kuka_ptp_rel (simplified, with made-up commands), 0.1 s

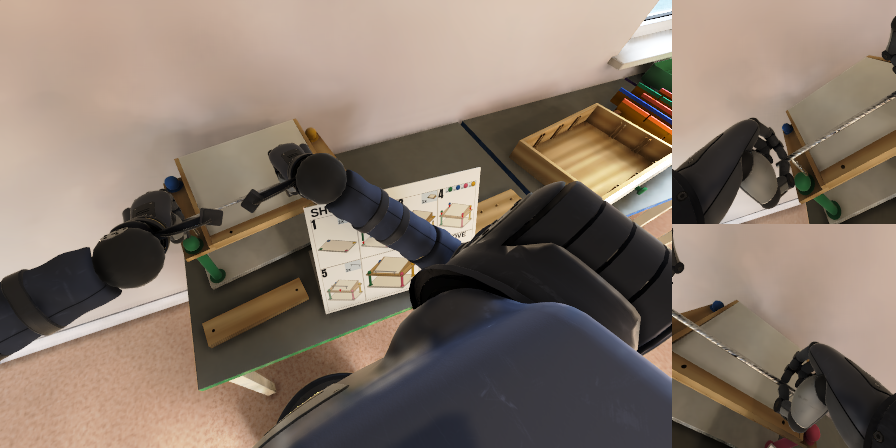R joints 8 27 -18 132 -3 -86 39, 497 -233 289, 28 -6 -96, 94 -19 29, 0, tips 18 36 106, 19 54 108, 6 45 63, -10 43 56, -22 42 51. L joints 76 25 -98 112 18 -71 92, 540 -24 288, 27 -14 -95, -94 19 -30, 0, tips 18 -36 106, 19 -54 108, 7 -45 63, -10 -42 56, -22 -42 51. Torso joints 827. Base. Head -40 56. Camera 105 -46 766, 42 -36 -83, -64 -77 0

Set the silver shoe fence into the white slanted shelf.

R: PTP_REL {A1 -2.42, A2 1.87, A3 2.42, A4 -0.85, A5 1.72, A6 3.31, A7 -0.12}
L: PTP_REL {A1 -0.73, A2 -2.84, A3 -0.56, A4 -2.41, A5 -0.92, A6 -0.18, A7 0.94}
